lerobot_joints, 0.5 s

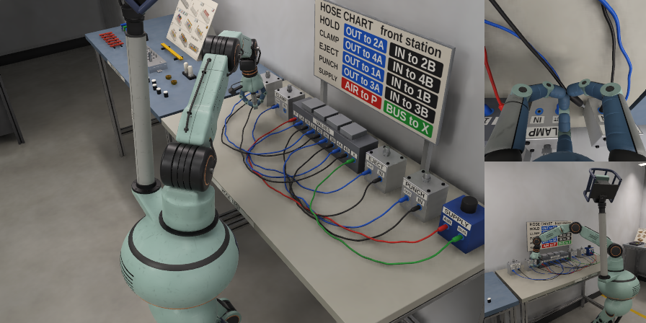R joints -47 51 61 -10 56 -12, 464 498 72, 14 7 -99, 43 90 13, 2, tips 0 -8 132, 11 5 134, -6 1 133. Torso joints 291. Base. Camera -381 -1052 1004, 37 74 -56, 87 -48 -7
{"j1.pos": -47.5, "j2.pos": 50.9, "j3.pos": 60.6, "j4.pos": -9.5, "j5.pos": 55.7, "j6.pos": -12.4, "grip.pos": 1, "thumb_x.pos": 0.0, "thumb_y.pos": -8.2, "thumb_z.pos": 132.4, "index_x.pos": 11.2, "index_y.pos": 5.1, "index_z.pos": 133.5, "middle_x.pos": -5.7, "middle_y.pos": 1.2, "middle_z.pos": 133.4, "t1.pos": 291.3, "forward.pos": 0.0, "left.pos": 0.0, "turn_left.pos": 0.0}

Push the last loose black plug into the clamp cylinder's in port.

{"j1.pos": -47.0, "j2.pos": 50.4, "j3.pos": 62.4, "j4.pos": -12.8, "j5.pos": 56.3, "j6.pos": 11.2, "grip.pos": 0, "thumb_x.pos": 0.0, "thumb_y.pos": -2.3, "thumb_z.pos": 128.5, "index_x.pos": 0.4, "index_y.pos": 0.6, "index_z.pos": 126.5, "middle_x.pos": 4.9, "middle_y.pos": -2.5, "middle_z.pos": 125.9, "t1.pos": 291.3, "forward.pos": 0.1, "left.pos": 0.0, "turn_left.pos": 0.0}
